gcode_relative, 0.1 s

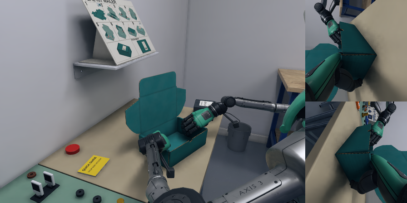R 527 -120 30, 65 7 -76, 0 100 9, 24, tips 15 27 124, 20 66 125, 4 66 125, -13 67 121, -28 69 109. L 537 118 29, 66 -11 -75, 9 99 -7, 24, tips 15 -27 125, 21 -66 125, 4 -66 126, -12 -67 121, -28 -68 109. Base. Camera 66 636 521, 63 -69 -37, -74 -68 1

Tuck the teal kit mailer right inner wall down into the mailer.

T1 G91 G1 X-0.7 Y0.0 Z1.5 A0.0 B0.0 C0.0 S15.8
T2 G91 G1 X0.0 Y0.0 Z0.5 A0.0 B0.0 C0.0 S12.6
